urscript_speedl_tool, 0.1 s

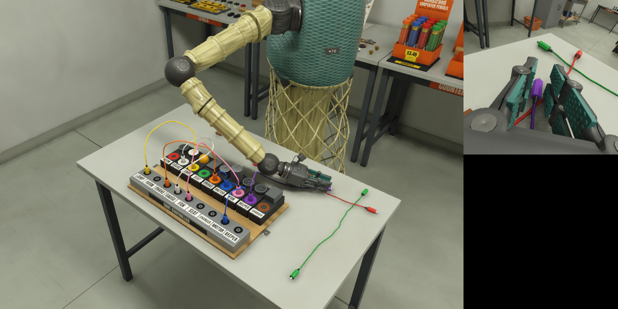R 348 1001 1138, 94 30 -14, -15 0 -99, 22. Base. Camera 1034, -1 60 80, 100 1 0

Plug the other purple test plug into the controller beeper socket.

speedl(in_tool([0.000, 0.000, 0.000, 0.00, 0.00, 0.00]), a=5)
rq_move(255)
set_base([0.000, 0.000, 0.00])
